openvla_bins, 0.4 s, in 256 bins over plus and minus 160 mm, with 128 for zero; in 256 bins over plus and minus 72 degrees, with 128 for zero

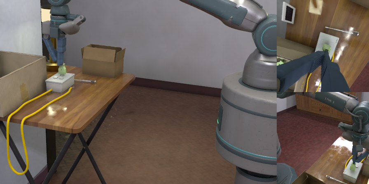R -301 -115 1462, -8 94 32, 97 15 -21, 0. Camera 505, 4 -94 -34

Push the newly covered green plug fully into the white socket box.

129 134 130 128 128 128 0
